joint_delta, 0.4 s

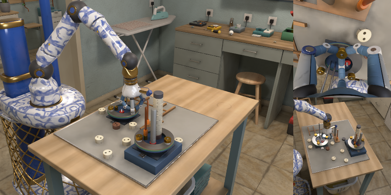R joints -45 31 -33 104 26 50 108, 488 172 890, 1 7 -100, -33 -94 -7, 20, tips 0 -19 132, 14 9 132, -17 8 133. Torso joints 486. Base. Camera 1228 -717 1538, -53 72 -45, 80 60 1

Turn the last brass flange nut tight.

R565499579474446524220505t500497499i502500499m498501499 B500500500
